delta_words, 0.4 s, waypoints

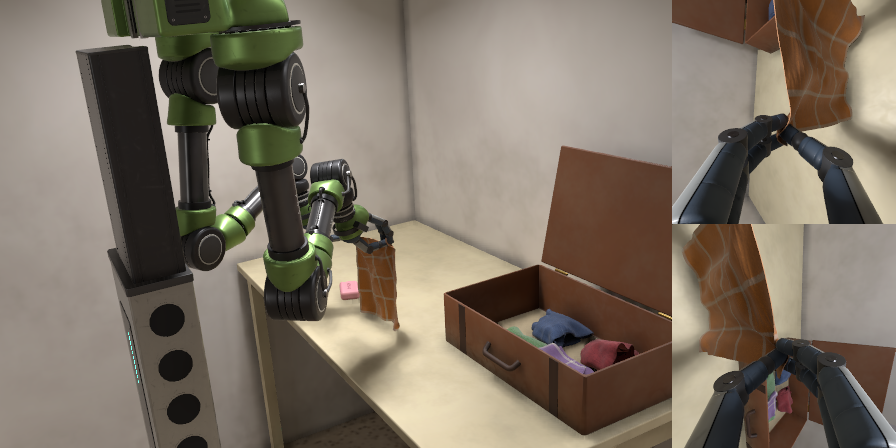R 68 548 1519, 65 58 48, 49 -81 33, 0, tips 0 -5 146, 12 0 146, -12 2 147. L -21 580 1680, 79 61 7, -57 78 -27, 0, tips 0 3 145, 12 -4 147, -12 -3 147. Base. Camera 815, -3 31 95, 100 9 0

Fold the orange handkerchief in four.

R left 2 down 5 near 2 tipnear 2 ccw 8 open 1t500518490i500487493m500485492 L up 27 away 8 tipaway 10 cw 1 tipleft 1t500483491i500515492m500515492 B500500500
